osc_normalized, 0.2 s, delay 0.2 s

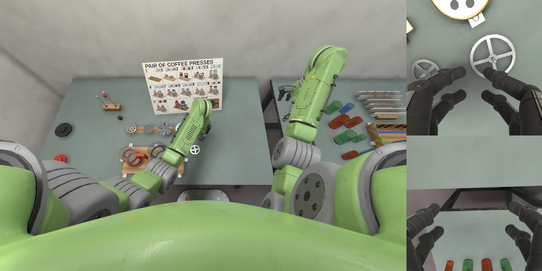R 489 -373 261, 0 0 -100, 100 -1 0, 91, tips 18 -54 147, 18 54 147, -18 53 147, -18 -54 146. L 462 5 51, 1 -1 -100, 86 -51 1, 22, tips 19 19 147, 18 -19 147, -18 -19 146, -18 19 147. Base. Head 0 66. Camera 94 -2 857, 40 0 -91, 0 -100 0

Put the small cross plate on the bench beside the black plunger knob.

[-0.002, 0.002, 0.002, 0.000, 0.000, 0.000, -0.45, 0.000, 0.000, 0.000, 0.000, 0.000, 0.000, 0.000, 0.000, 0.000, 0.000, 0.000, 0.000, -0.181, 0.055, 0.034, 0.010, 0.014, 0.000, 0.64, 0.000, 0.000, 0.000, 0.000, 0.000, 0.000, 0.000, 0.000, 0.000, 0.000, 0.000, 0.000, 0.000, 0.000, 0.000, 0.000, 0.000]
